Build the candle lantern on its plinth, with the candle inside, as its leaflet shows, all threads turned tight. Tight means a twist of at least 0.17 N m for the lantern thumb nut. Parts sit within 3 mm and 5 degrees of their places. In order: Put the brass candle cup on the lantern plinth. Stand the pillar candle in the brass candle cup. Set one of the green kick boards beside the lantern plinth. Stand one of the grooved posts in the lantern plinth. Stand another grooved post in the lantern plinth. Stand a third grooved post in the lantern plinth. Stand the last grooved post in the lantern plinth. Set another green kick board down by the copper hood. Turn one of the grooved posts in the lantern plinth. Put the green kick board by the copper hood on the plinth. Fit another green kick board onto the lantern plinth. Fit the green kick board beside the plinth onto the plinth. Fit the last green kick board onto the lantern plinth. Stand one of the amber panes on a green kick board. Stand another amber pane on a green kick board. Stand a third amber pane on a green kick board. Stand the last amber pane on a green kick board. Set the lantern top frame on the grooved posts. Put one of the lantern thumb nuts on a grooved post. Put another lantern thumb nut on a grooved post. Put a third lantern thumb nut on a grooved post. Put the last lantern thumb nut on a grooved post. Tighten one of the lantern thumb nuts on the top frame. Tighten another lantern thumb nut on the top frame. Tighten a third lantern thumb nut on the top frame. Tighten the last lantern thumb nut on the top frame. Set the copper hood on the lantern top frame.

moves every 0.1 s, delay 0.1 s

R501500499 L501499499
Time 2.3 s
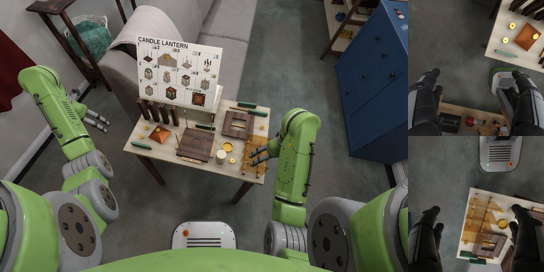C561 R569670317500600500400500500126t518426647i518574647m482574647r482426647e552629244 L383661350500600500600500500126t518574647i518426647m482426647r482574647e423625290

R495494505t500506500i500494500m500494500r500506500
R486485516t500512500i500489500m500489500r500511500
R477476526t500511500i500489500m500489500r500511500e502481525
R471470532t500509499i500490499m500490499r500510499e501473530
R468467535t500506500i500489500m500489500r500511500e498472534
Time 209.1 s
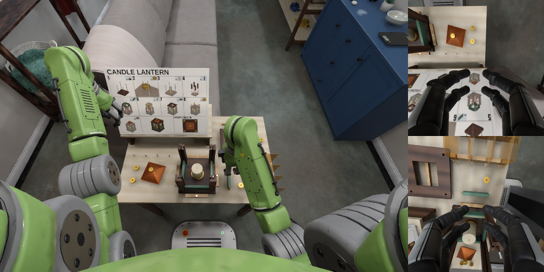C560 R528673312500600499516499401023t519480647i518520647m482520647r482480647e552629242 L416643346500600500400500505021t518519647i518482646m482481647r482519647e441602277

R507521499501458501500
R506522499501458500500
R506522499501457500500
R505522499500458500500
R503523498500458500500
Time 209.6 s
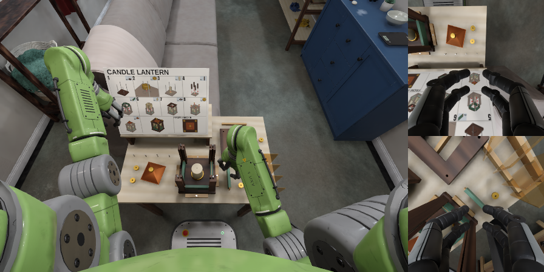C560 R531684313500600499579500438023t519480647i518520647m482520647r482480647e553630239 L416643346500600500400500505021t518519647i518482646m482481647r482519647e441602277

R502522499501460500500
R501520499501467501500
R501517499501477501500
R501510499501487500500
hold
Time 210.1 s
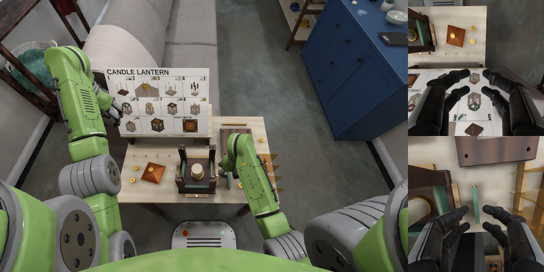C560 R532695312500600499600500496023t519480647i518520647m482520647r482480647e553632239 L416643346500600500400500505021t518519647i518482646m482481647r482519647e441602277

hold
R500513499
R500526500
R500531500
R501526500
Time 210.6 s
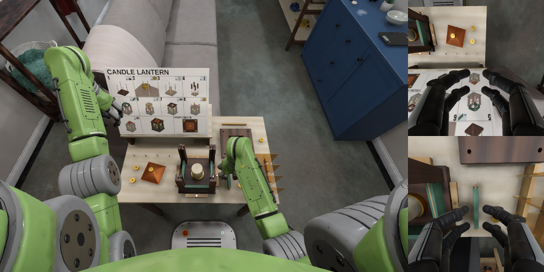C560 R532701313500600499600500501023t519480647i518520647m482520647r482480647e553633239 L416643347500600500400500505021t518519647i518482646m482481647r482519647e441602277

R501516499
hold
hold
hold
Rt500503500i500497500m500497500r500503500
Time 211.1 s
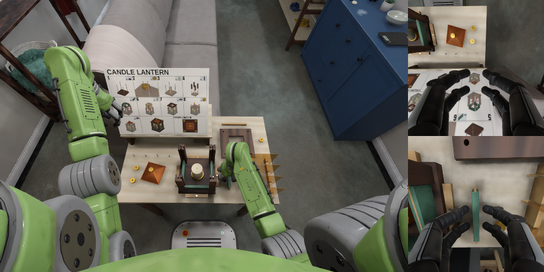C560 R532709313500600500600500500023t519480647i518520647m482520647r482480647e553635239 L416643346500600500400500505021t518519647i518482646m482481647r482519647e441602277

Rt500505500i500495500m500495500r500505500
Rt500505500i500495500m500495500
Rt500505500i500495500m500495500r500505500
Rt500505500i500495500m500495500r500505500
Rt500505500i500495500m500495500r500505500
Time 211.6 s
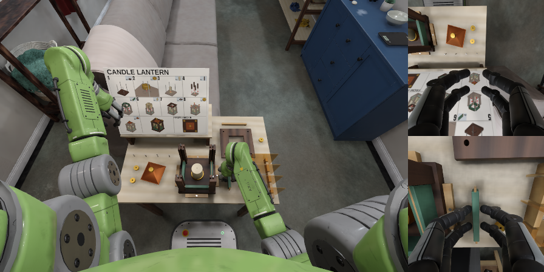C560 R532709313500600500600500500013t519486647i518515647m482515647r482485647e553635239 L416643346500600500400500505021t518519647i518482646m482481647r482519647e441602277

Rt500501500i500498500m500495500r500505500
Rt500503498i500496498m500496498r500504498
Rt500508496i500489495m500490495r500510495
Rt500512494i500484492m500484492r500515492
Rt500512495i500483493m500483493r500516493
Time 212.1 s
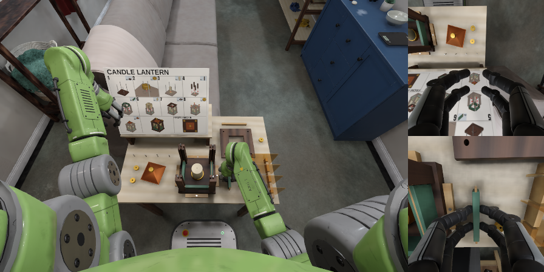C560 R532709313500600500600500500007t519489646i518512646m482512646r482488646e553635239 L416643346500600500400500505021t518519647i518482646m482481647r482519647e441602277

Rm500484493
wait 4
R500498499
R500489499
R501481499
R501485499
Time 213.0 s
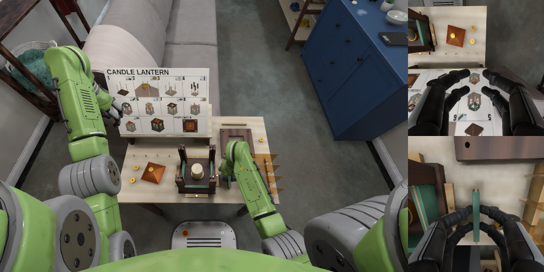C561 R532706313500600500600500500007t519489646i518512646m482511646r482489646e553635239 L416643346500600500400500505021t518519647i518482646m482481647r482519647e441602277

R500494499
hold
hold
hold
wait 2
R501500500
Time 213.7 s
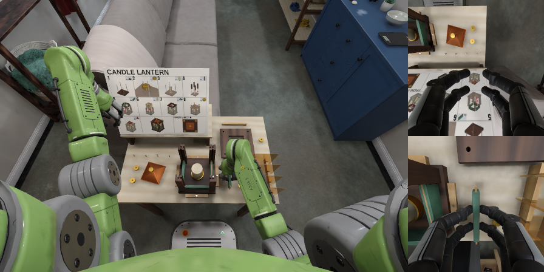C560 R532703313500600500600500500007t519489646i518512646m482511646r482489646e553634239 L416643346500600500400500505021t518519647i518482646m482481647r482519647e441602277

hold
hold
hold
R500483499500503500500
R499466499500508500500
R496453502499519500500
